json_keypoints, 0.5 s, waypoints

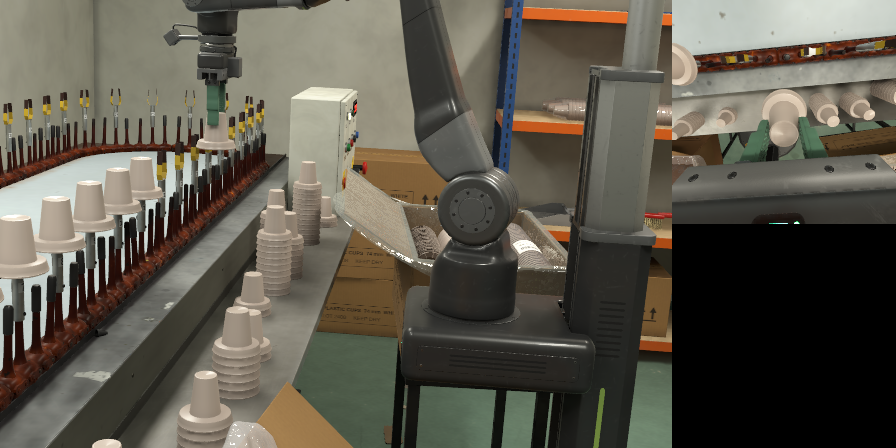R 549 -188 257, 0 0 -100, 0 -100 0, 36. Base. Camera 156 1491 454, 9 -97 -22, -99 -10 5
{"arm": {"points": [548.8, -187.5, 377.4, 548.7, -160.3, 257.3, 548.6, -215.8, 257.5]}, "base": [0.0, 0.0, 0.000]}

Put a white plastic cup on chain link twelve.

{"arm": {"points": [633.0, -118.8, 390.3, 633.2, -92.7, 270.3, 633.2, -144.8, 270.3]}}
